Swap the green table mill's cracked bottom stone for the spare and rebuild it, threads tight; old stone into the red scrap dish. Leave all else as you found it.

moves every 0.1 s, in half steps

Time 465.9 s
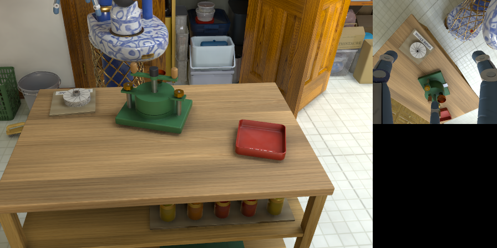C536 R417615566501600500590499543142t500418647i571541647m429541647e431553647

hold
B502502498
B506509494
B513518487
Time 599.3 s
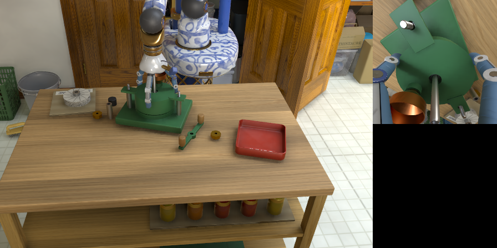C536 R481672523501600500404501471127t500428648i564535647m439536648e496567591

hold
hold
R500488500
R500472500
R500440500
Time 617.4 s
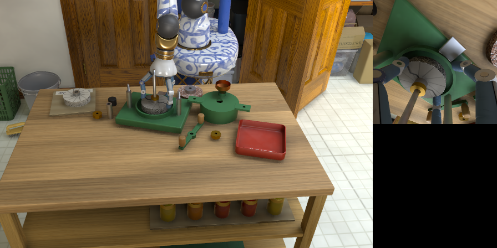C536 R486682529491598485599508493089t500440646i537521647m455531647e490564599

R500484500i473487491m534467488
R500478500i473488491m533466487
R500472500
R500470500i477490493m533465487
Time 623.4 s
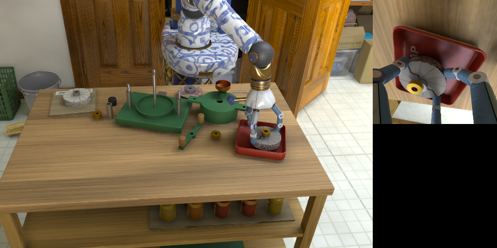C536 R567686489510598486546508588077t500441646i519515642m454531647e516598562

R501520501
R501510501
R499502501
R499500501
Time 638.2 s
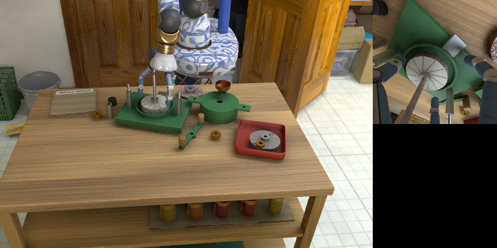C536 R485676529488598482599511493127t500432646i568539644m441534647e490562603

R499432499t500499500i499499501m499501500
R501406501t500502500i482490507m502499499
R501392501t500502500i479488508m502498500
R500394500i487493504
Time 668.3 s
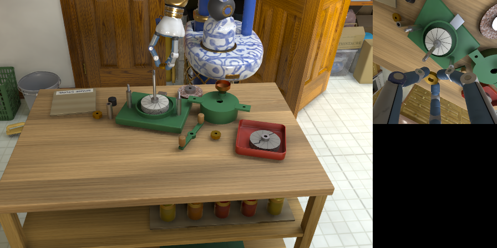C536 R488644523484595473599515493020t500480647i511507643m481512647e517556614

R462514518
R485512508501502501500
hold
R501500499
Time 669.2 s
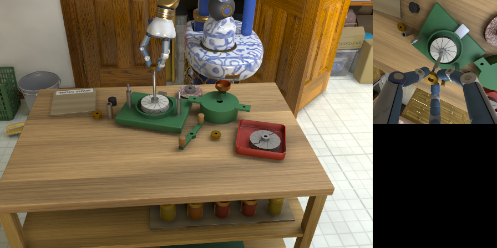C536 R482647525483595474598515491021t500480647i511507643m481512647e515557614

R496508496501500501500
R499510499
R500510500
R500510500
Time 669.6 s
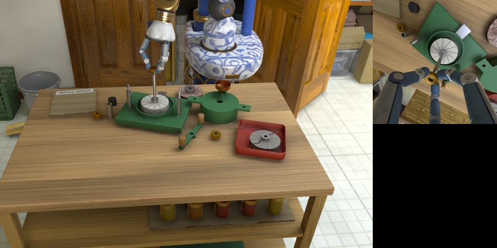C536 R482649524482595474598516491021t500480647i511507643m481512647e514557613

R500510500
hold
hold
R500502500
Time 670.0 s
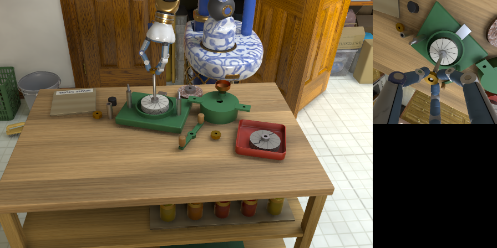C536 R482650524482595474598516491021t500480647i511507643m481512647e514558613

R500516500
R500534500497500500500
R500552500496500501500e483508491
R503562500496500504500e482510486
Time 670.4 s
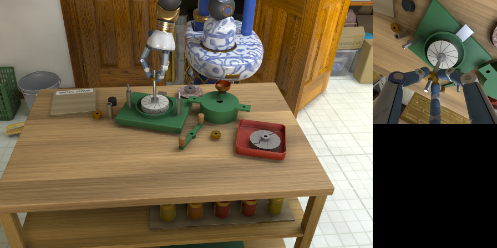C536 R482658525482594473598516491021t500480647i511507643m481512647e512559611

R501566499494500505500e487512480
R501566499e491512476
R501562499494500503500
R501556499494500503500
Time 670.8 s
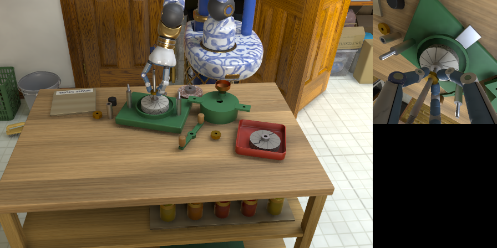C536 R482672524479593469598518490020t500480647i511507643m481512647e509562606

R501538499
R501520499499500501500
R501508499
hold
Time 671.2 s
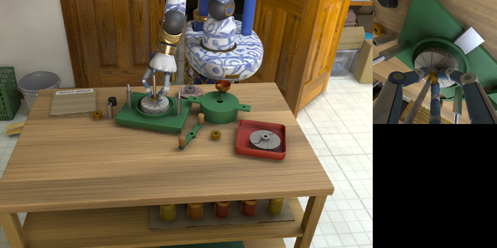C536 R482677525479592468598519490021t500480647i511507643m481512647e509563603

hold
hold
R500498497500498500500t500504499m503495498
Rt500501500m501500500
R499498499500498500500t500499500i501501500m499500500
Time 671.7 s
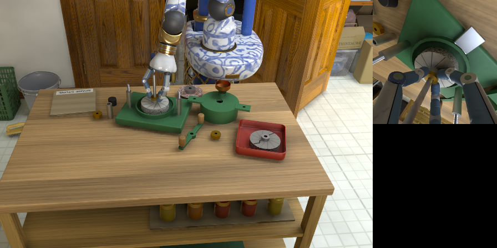C536 R482677525479592468598519490021t500479647i511507643m482512647e509563603

R499498499500496500500t500499499i502501500m498500500
Rt500498499i503502500m497500500
R500498500500498500500t500498500m497501500
R500496500500498500500t500496500i503502500m496502500
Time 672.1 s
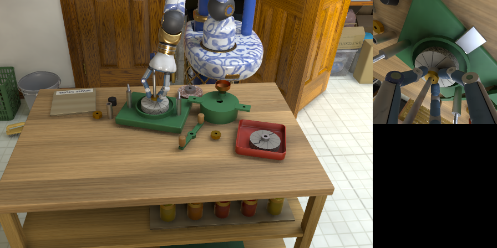C536 R482676524479592467598519492026t500476647i513508643m479513647e509563604

Rt500497500m498501500
R500496500500496500500i504502501
R500494500i505503503m500499500
R501480501i505503503
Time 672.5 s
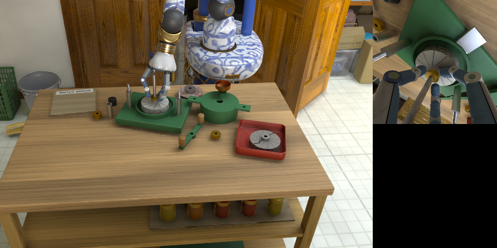C536 R482675524480592467598519494033t500473647i517510644m477514647e508563605

R501462501t500501500i505502502
R499426501
R497394500
R499380501
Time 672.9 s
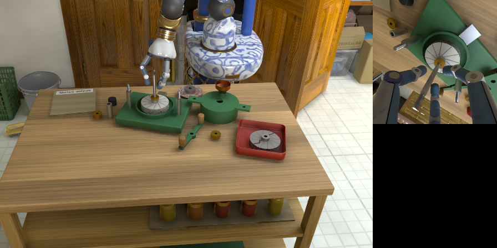C536 R482660524480592467598519494035t500474647i522512646m477513647e512558612

R503386503501502499500t500497500i503502501m498501500
R515418516503512494500t500492500i507505501m493504500
R531454534502526487500t500490500i509505500m492505500
R554494556502548476500
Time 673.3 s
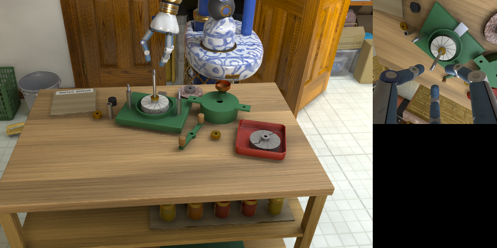C536 R485643528481593469598515485048t500468647i527516647m472516647e522554620

R572524573504568469500
R579548580507582466500
R577564579509586468500
R568580571511588471500
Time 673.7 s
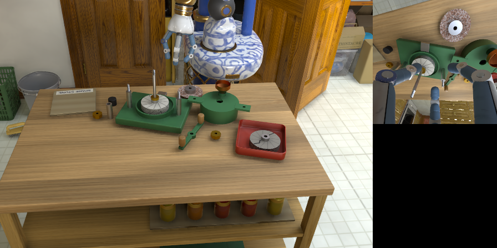C536 R501651545489598482577497436056t500464647i531518646m469518647e534551623

R558592561514588474500
R547602546517586477500
R531600531515574481500
R518580516509548489500e434524457
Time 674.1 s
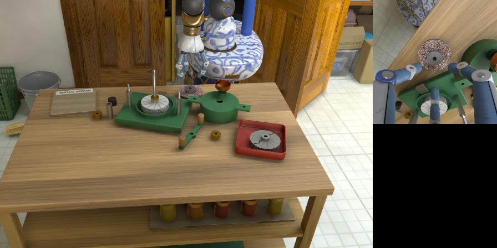C536 R511672556499600497525497403056t500464647i531518646m469518647e524554616

R508554506504524496500
R503526503
hold
hold
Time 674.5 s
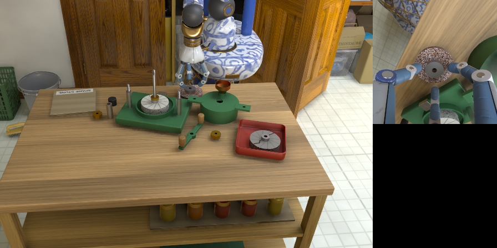C536 R512680557501600499515499401056t500464647i531518646m469518647e518556612

hold
R499510499501498499500
R497520497
R497526497500496500500
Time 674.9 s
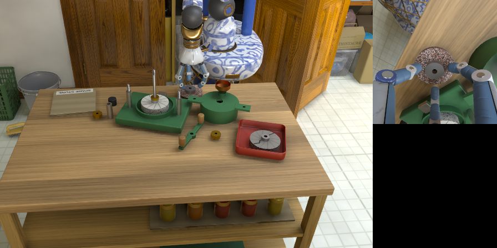C536 R512682556502600500515500401056t500464647i531518646m469518647e516557610

R500526500
R500522500500496500500
R501512499t500503500i498499500m503498500
R500504500t500509500i493496500m508495500
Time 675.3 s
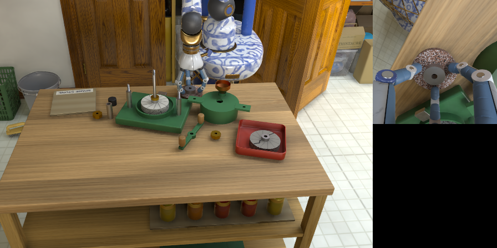C536 R512686556502600500518500402055t500464647i531518646m469518647e514559607

R500502500499502501500t500513500i490495500m511494500
R500500500t500512500i490495500m511494500
R500498500500502500500t500501500i494497500m505497500
R500500500500502500500t500502499i499499500m502498499
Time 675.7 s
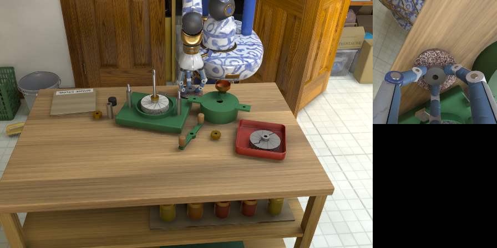C536 R512686556501600499517499401037t500474648i523514647m478514648e514559607

R500500500500504500500t500516493i483490491m518488490
Rt500529485i469482479m532480477
R500500500500502500500t500536477i460477467m541476465
Rt500535479i461478469
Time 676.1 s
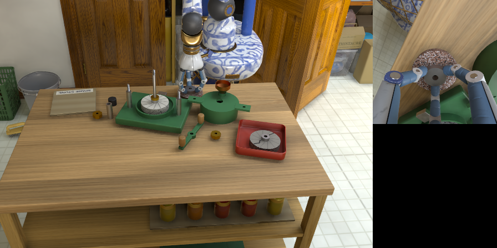C536 R512687556501600499515499401033t500477646i522512646m479513646e514559607

Rm540475466
Rt500533480i460479469
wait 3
R500496500
R500494500
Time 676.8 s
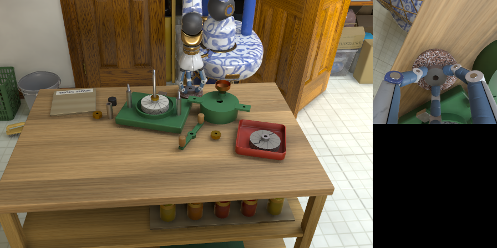C536 R512687556501600499515499401032t500477646i522511645m480514646e514559607

Ri460480469m539473466
hold
R500498500
hold
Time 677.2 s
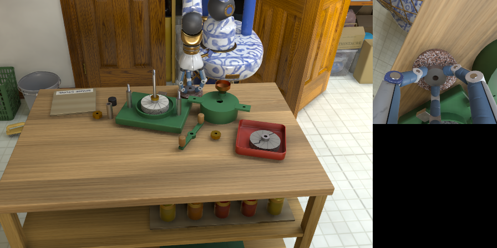C536 R512686556501600499515499401032t500477646i522512645m479513646e514559607

R500490500
R500478500
R497456500500502500500
R494426497500508500500
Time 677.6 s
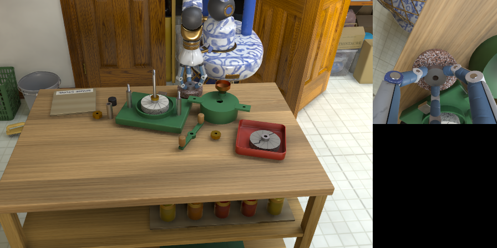C536 R512680556501600499513499401032t500477646i521512645m479513646e517557610

R489404491500512500500i460481469
R482390481500516500500
R470388468501520499500
R458392457501520499500
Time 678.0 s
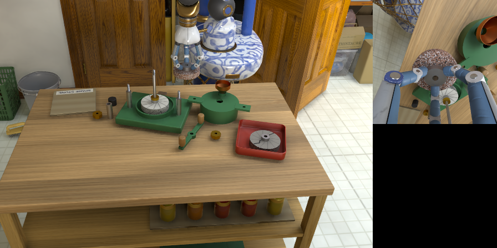C536 R507657551501600499501499400032t500477646i521513645m479513646e527553618

R449402447500520500500
R442412439500520500500
R435422432500520500500
R430432426499520501500e434532455
